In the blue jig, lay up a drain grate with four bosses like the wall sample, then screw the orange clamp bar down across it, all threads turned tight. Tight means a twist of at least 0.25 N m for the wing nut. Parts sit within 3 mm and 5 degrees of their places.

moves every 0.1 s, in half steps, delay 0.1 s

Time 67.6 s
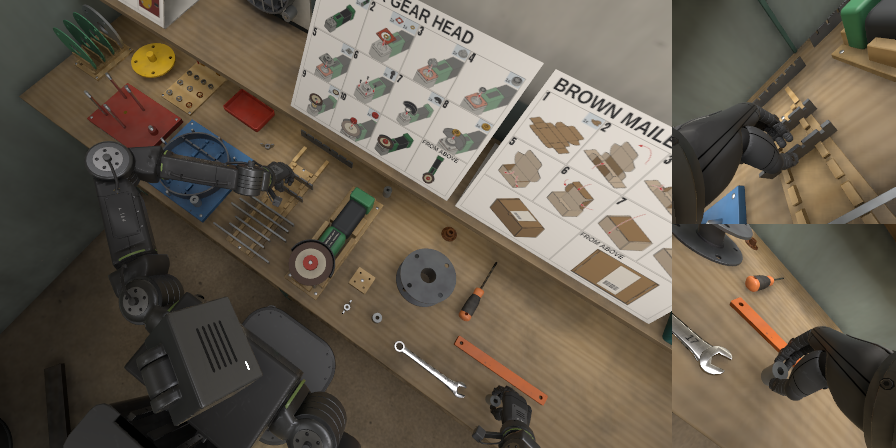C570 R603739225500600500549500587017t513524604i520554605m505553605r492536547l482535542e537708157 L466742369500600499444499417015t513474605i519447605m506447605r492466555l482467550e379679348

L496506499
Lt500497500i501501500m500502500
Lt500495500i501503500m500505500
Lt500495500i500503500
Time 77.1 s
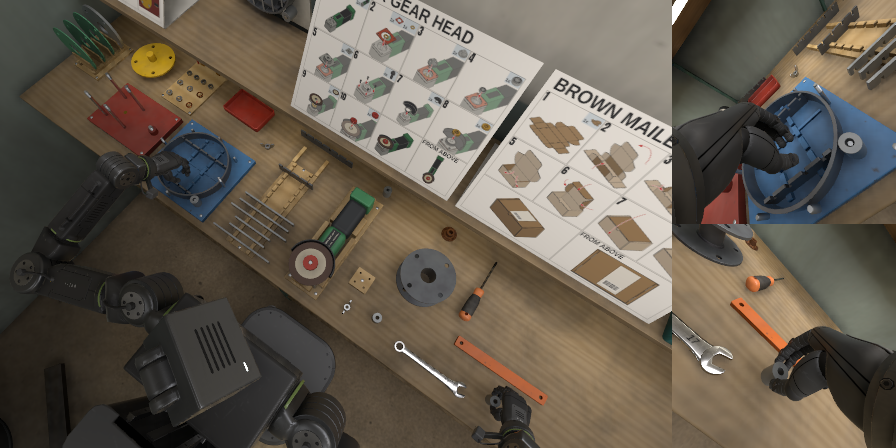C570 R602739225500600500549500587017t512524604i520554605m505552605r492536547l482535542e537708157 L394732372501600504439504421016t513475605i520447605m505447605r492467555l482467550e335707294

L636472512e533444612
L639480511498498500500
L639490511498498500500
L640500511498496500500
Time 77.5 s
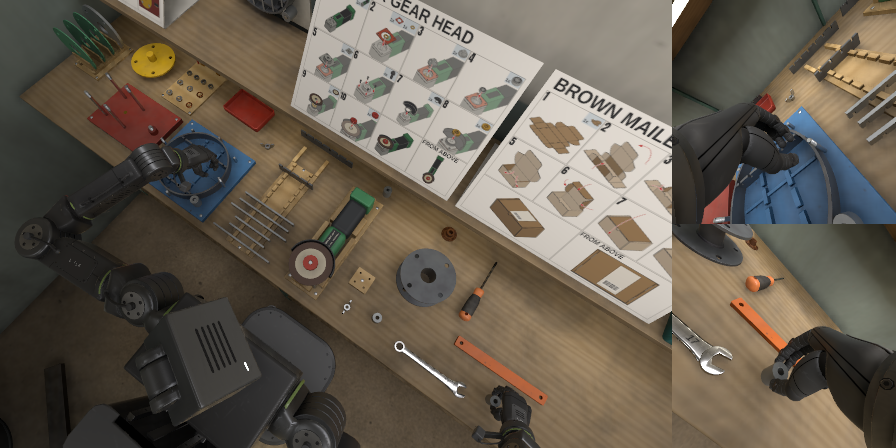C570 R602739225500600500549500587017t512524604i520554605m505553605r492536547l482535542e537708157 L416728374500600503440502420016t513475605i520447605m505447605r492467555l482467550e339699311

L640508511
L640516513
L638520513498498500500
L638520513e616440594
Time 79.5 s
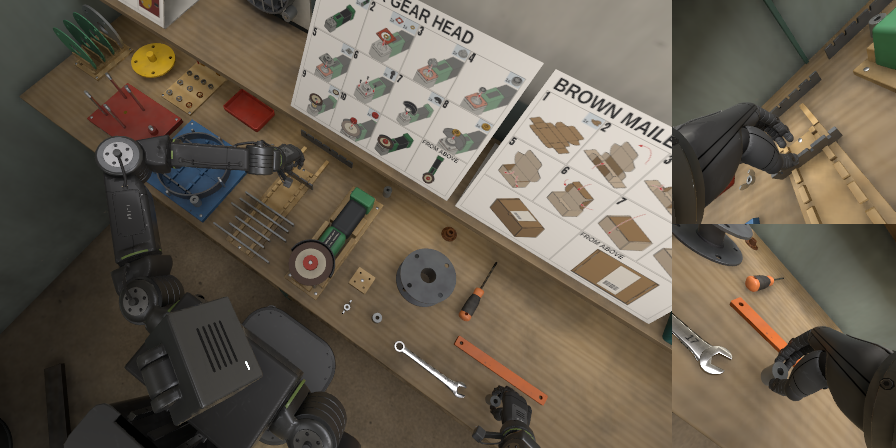C570 R603739225500600500549500587017t513523604i520554605m505552605r492536547l482535542e537708157 L473735380500600500443500418016t513475605i520447605m505447605r492467555l482467550e385677350

hold
hold
L498518498
L499536496500498500500
L499550496
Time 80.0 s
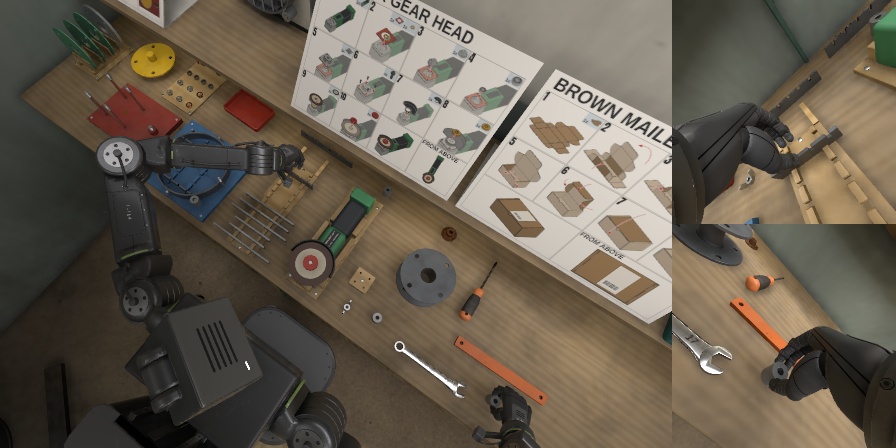C570 R603739225500600500549500587017t513523604i520554605m505552605r492536547l482535542e537708157 L473736380500600500443500418016t513475605i520447605m505447605r492467555l482467550e385677350

L498548498
L498534500
L498518500
hold
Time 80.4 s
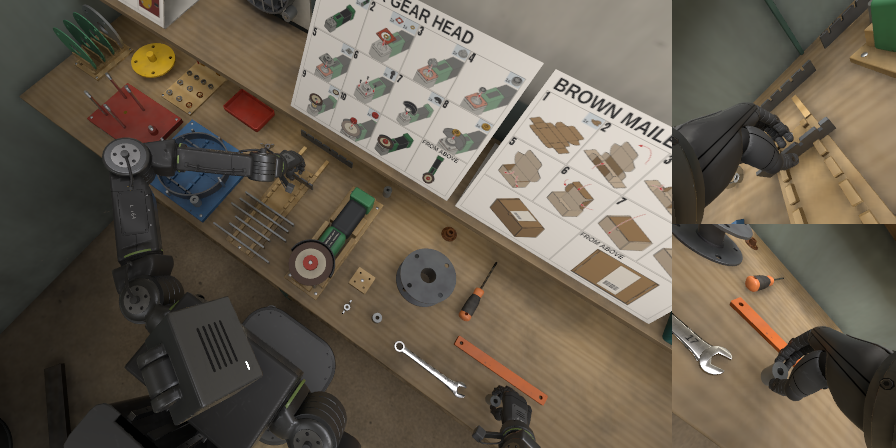C570 R603739225500600500549500587017t513523604i520554605m505552605r492536547l482535542e537708157 L473743380500600500444500417016t513475605i520447605m505447605r492467555l482467550e387680351

Lt500496499i500503500m500502500
Lt500493499i500505500m500504500
Lt500494500i500505500
Lt500496500i500505500m500504500
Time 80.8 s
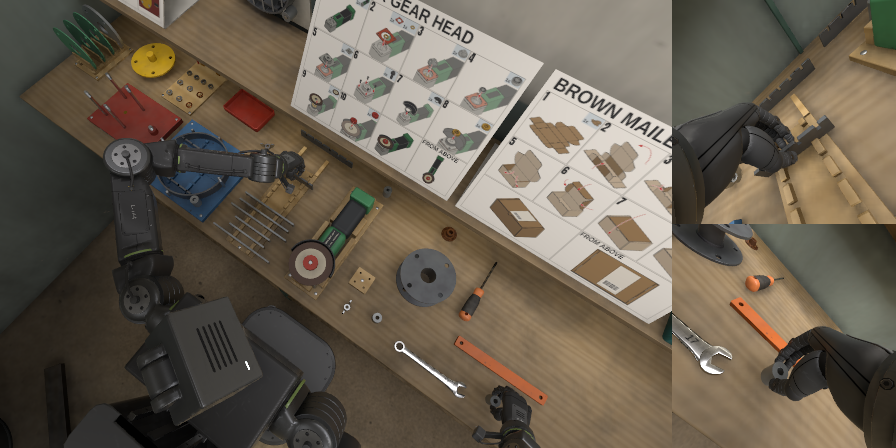C570 R603739225500600500549500587017t513523604i520554605m505552605r492536547l482535542e537708157 L473743380500600500444500417008t513471604i520450605m505450605r492467555l482467550e387681351

Lt500496500i500505500m500504500
Lt500495500i500505500m500504500
Lt500501500i500501500m500505500
Lt501492497i498505498m500503498
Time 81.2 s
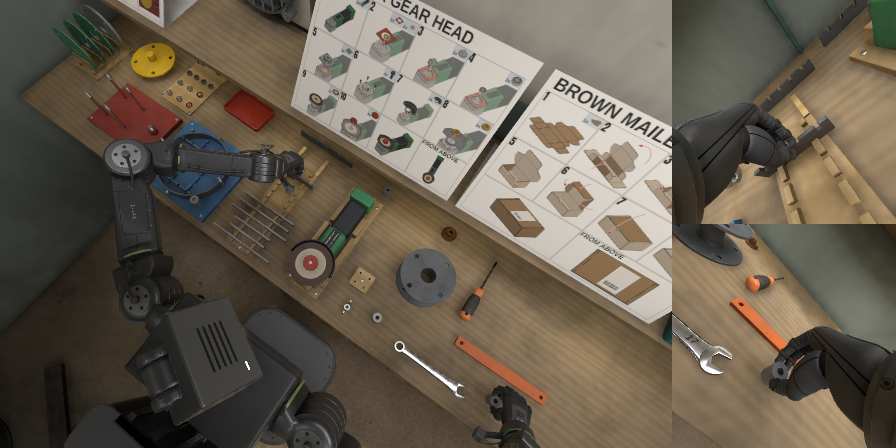C570 R603739225500600500549500587017t513523604i520554605m505552605r492536547l482535542e537708157 L473743380500600500444500417002t513468605i521454606m506453605r492467555l482467550e387681351

Lt503476488i497512494m499510494r500499498l501500498
Lt505463478i495518491m498515490r500500497
Lt506462475i495520489m498517489
Lr500500498l500500498
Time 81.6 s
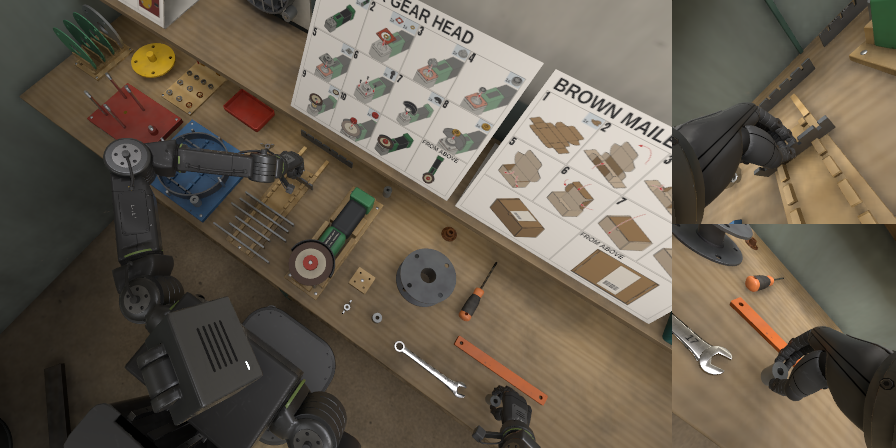C570 R603739225500600500549500587017t513523604i520554605m505552605r492536547l482535542e537708157 L473744380500600500444500417000t513466604i521455605m506455605r492466553l482467548e387681351

Lr500500498
Li494521489r500500498l500500498
Lt506464476m498518489r500500498
Lr500500498l500499498
hold
Lr500499498l500499498
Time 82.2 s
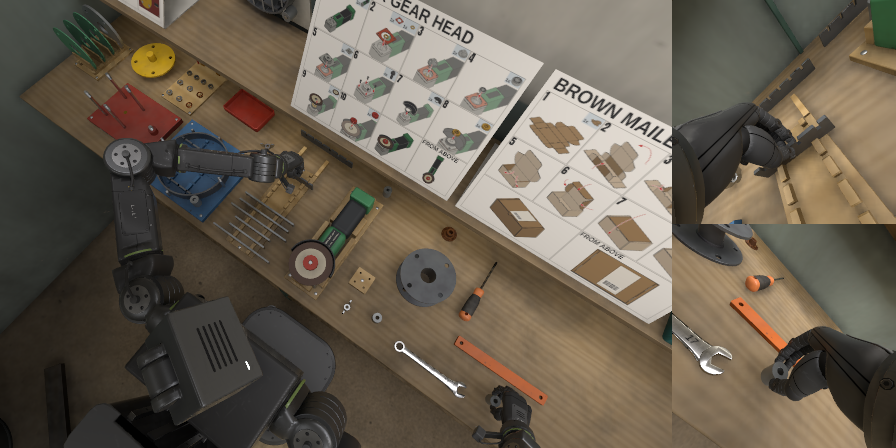C570 R603739225500600500549500587017t513523604i520554605m505552605r492536547l482535542e537708157 L473743380500600500444500417000t513466604i521455606m506454605r492467550l482466545e387681351

hold
hold
L498498498
Lr500499499
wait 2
L496478497e498484498
L492460500
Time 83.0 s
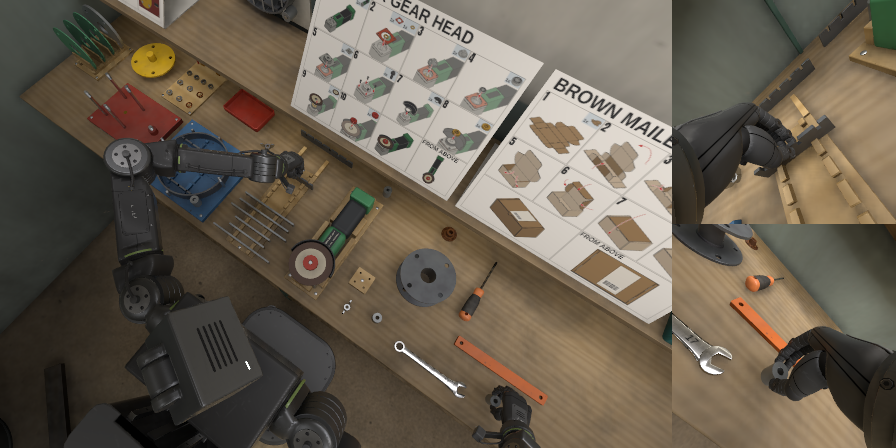C570 R603739225500600500549500587017t513523604i520554605m505552605r492536547l482535542e537708157 L473743380500600500444500417000t513466604i521455606m506454605r492465547l482465543e387681351

L468454508
L439460519500500498500
L406470531
L385476539503500496500
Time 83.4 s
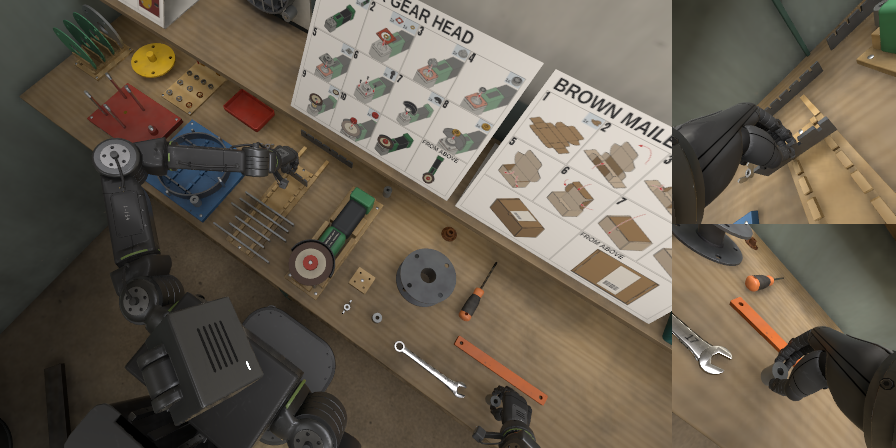C570 R603739225500600500549500587017t513523604i520554605m505552605r492536547l482535542e537708157 L468737381500600500444500417000t513466604i521455605m506454605r492465547l482465543e383678350

L369480544
L365480545504500499500
L363482547504500499500
L363484547504500499500
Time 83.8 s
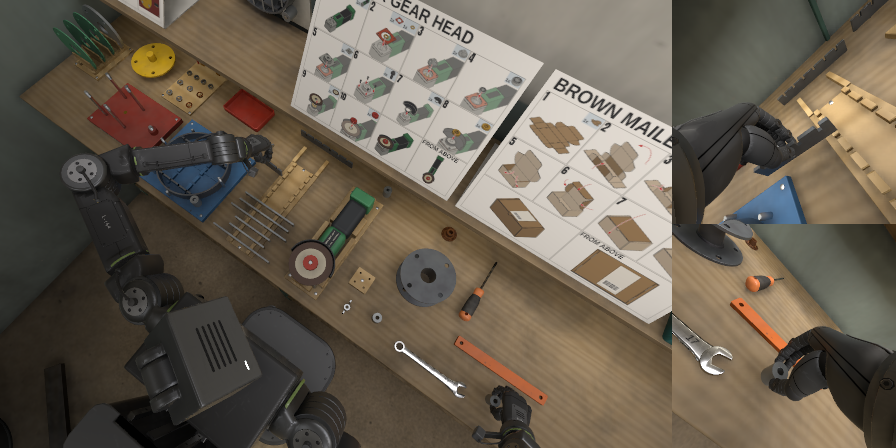C570 R603739225500600500549500587017t513523604i520554605m505552605r492536547l482535542e537708157 L448734388502600502444503417000t512466604i521455605m506454605r492465547l482465543e366682342

L361488546504500499500
L361490546504500499500
L363494547504500499500
L365496545504498499500
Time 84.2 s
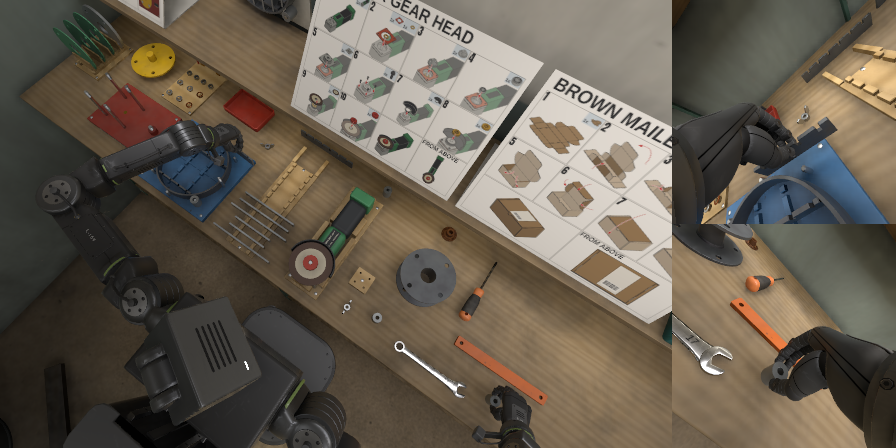C570 R603739225500600500549500587017t513523604i520554605m505552605r492536547l482535542e537708157 L427732396503600504444505417000t512466604i521455605m506454605r492465547l482465543e353687331

L382496540504498499500
L402496532
L437498518502500498500
L466498510
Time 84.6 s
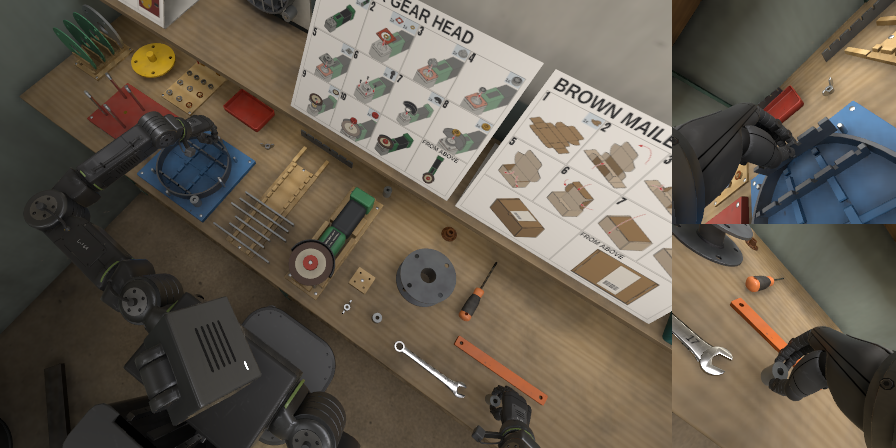C570 R602739225500600500549500587017t513523604i520554605m505552605r492536547l482535542e537708157 L409732402504600506444507417000t512466604i521455605m506454605r492465547l482465543e346691324

Lt507464477m498519488r500499499
hold
hold
hold
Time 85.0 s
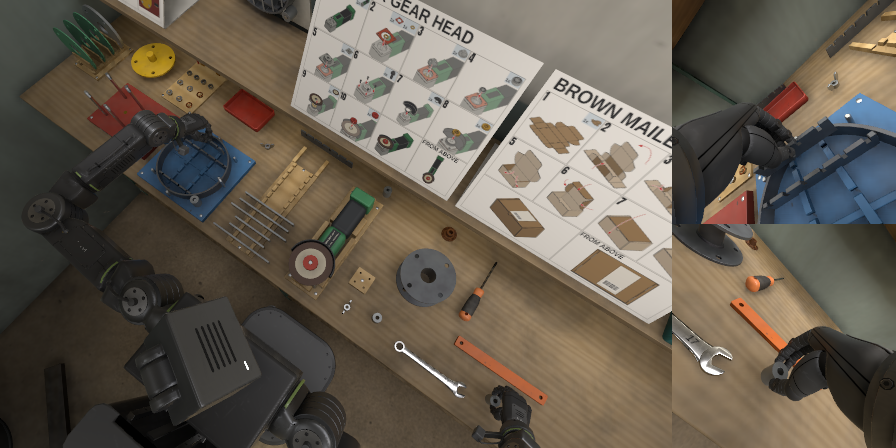C570 R603739225500600500549500587017t513523604i520554605m505552605r492536547l482535542e537708157 L406732403504600506444508417000t513466604i521455605m505454605r492464547l482465543e345691322

L500506498500494500500
L500514498500492500500
L500522498500492500500
L500526498
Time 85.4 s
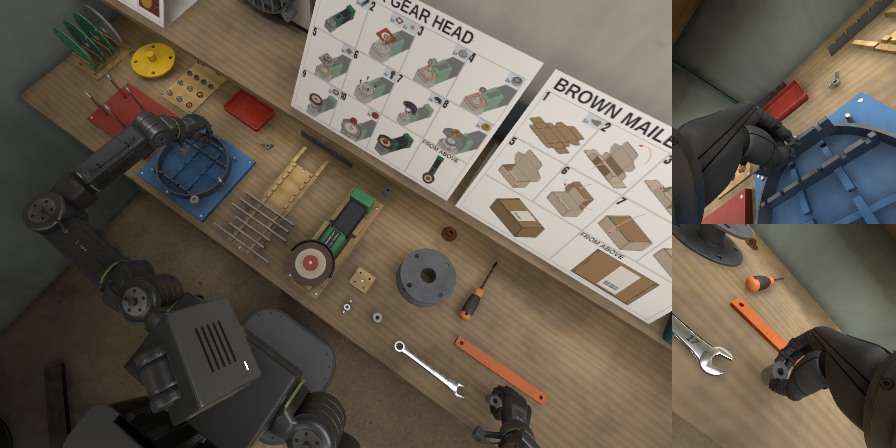C570 R603739225500600500549500587017t513523604i520554605m505552605r492536547l482535542e537708157 L406733403504600506446508416000t513466604i521455605m505454605r492464547l482465543e345691322

L498528500
L500528500
L501522504
L503516505
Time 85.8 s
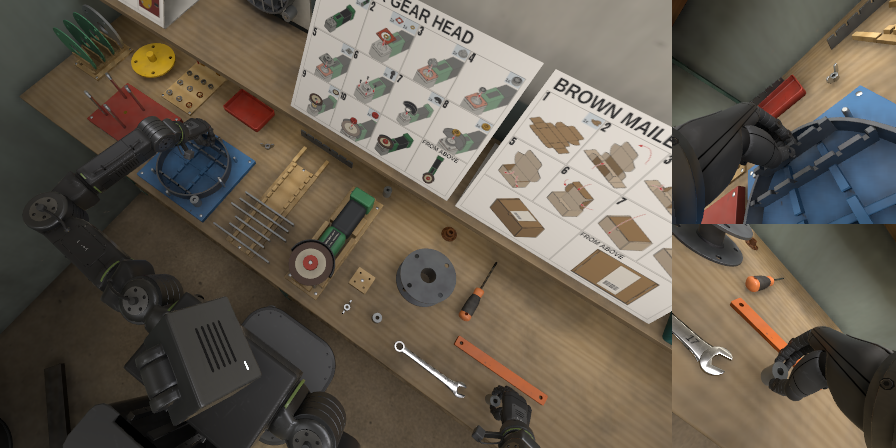C570 R603739225500600500549500587017t513523604i520554605m505552605r492536547l482535542e537708157 L406738403504600506448508415000t513466604i521455605m505454605r492464547l482465543e345691323

Rt501520493 L502510502
L500506500
L498508498
L498512498
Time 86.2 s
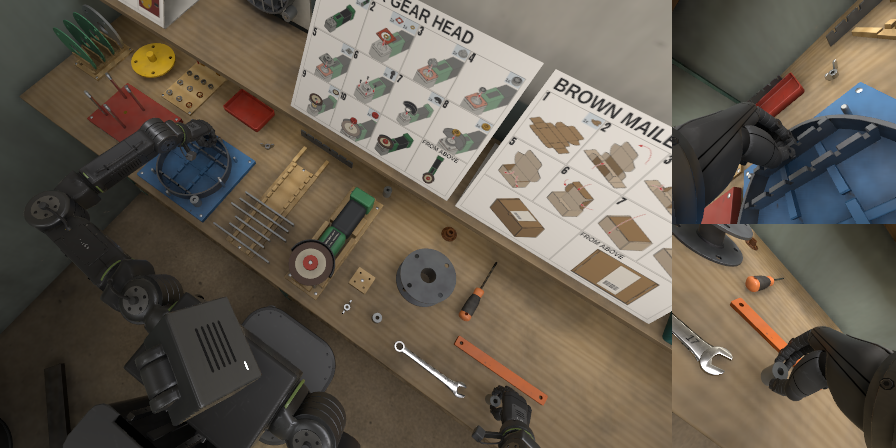C570 R603739225500600500549500587017t512524604i520554605m505552605r492536547l482535542e537708157 L407740404504600507448508415000t512466604i521456605m505454605r492464547l482465543e346691323

hold
L498506498
hold
hold
Lt505471485i495516492m499514491
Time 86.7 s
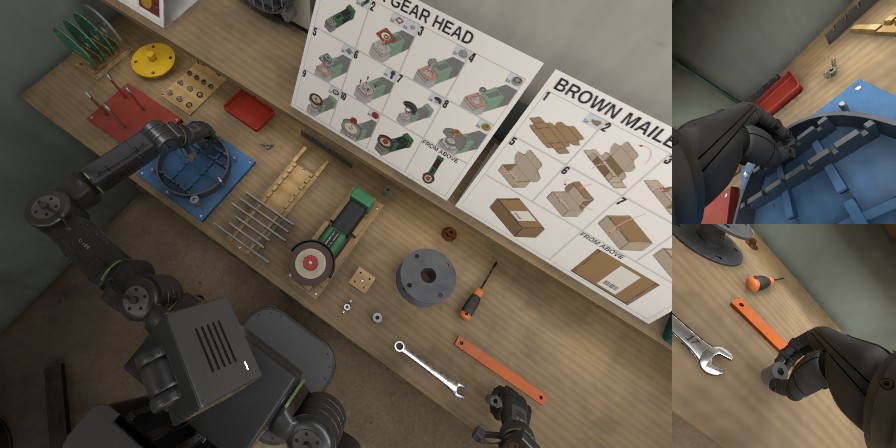C570 R603739225500600500549500587017t512524604i520554605m505552605r492536547l482535542e537708157 L407741404504600507448508415000t512466604i521455605m505454605r492464547l482465543e346691323

Lt502490496i498506497m500505497
L498498498t500501500i500499500m499500500
Lt500501500i500499500m500499500
L496496497t500501500i500498500m500498500
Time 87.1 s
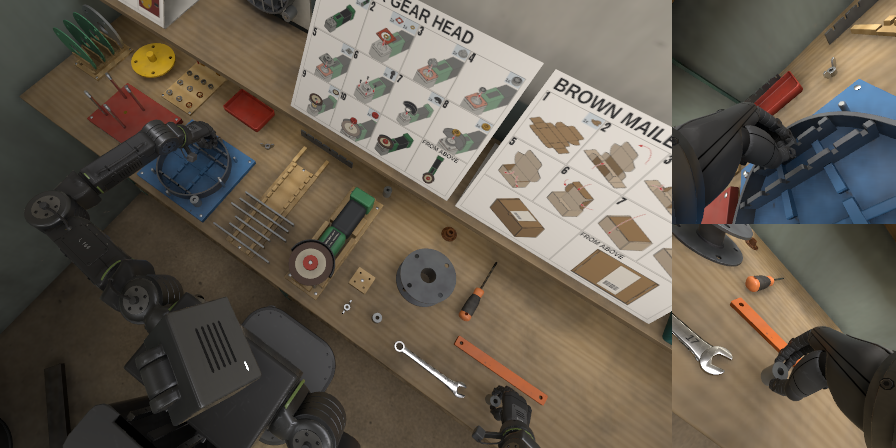C570 R603739225500600500549500587017t512524604i520554605m505552605r492536547l482535542e537708157 L407741404504600507448508415001t513468604i521454605m505454605r492464547l482465543e346691323

Lt500501500i500498500m500498500
L498496498t500505500i500494500m499494500r500501501l500500501
L498492498t500506500i499494500m500493500l500501503
L498478498t500504500m500492500r500500504l500501502
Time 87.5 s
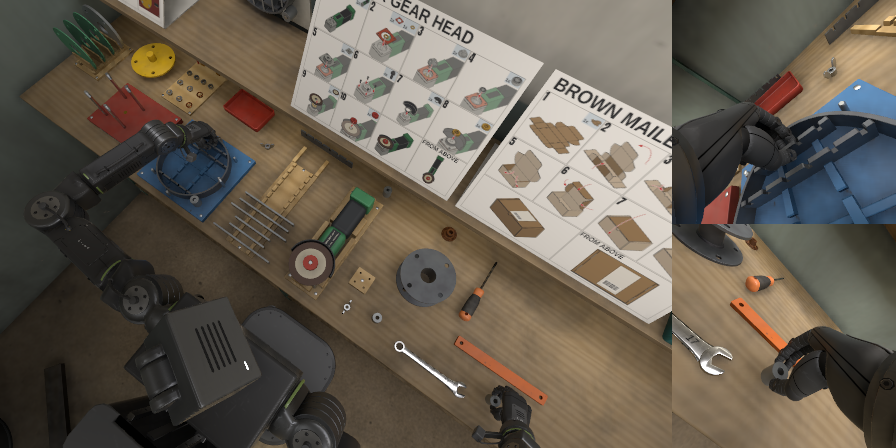C570 R603739225500600500549500587017t512524604i520554605m505552605r492536547l482535542e537708157 L406741404504600507448508415007t512470604i521451606m505451605r492464547l482465543e346692323

L502462498r500501504l501501504
L522460500m500499500r500501506
L549466499m500503500l501501503
L585482502500502500500r500501504
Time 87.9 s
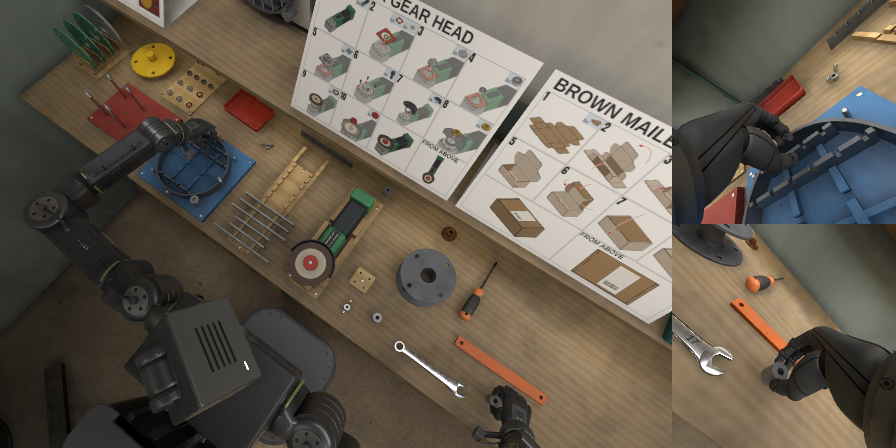C570 R602739225500600500549500587017t512524604i520554605m505552605r492536547l482535542e537708157 L407737403504600506448508415017t512474604i520447606m505444605r492466552l482467548e346691323

L611494503r500500502l500500502
L630502503500504500500
L636504502
L638506502500504500500e588470572
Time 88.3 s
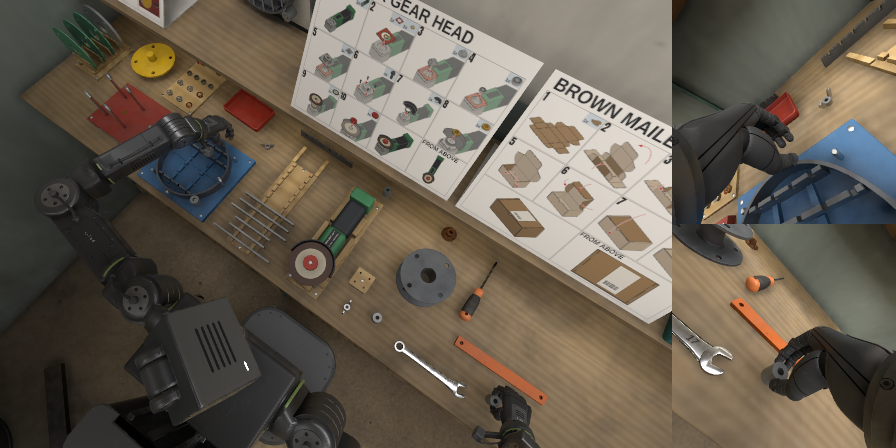C570 R603739225500600500549500587017t512524604i520554605m505552605r492536547l482535542e537708157 L422735404504600506447507416015t512474604i520447606m505447605r492466555l482467550e353688331

L638506502e595470569
L638504502500504500500
L638504502500504500500
L638504502
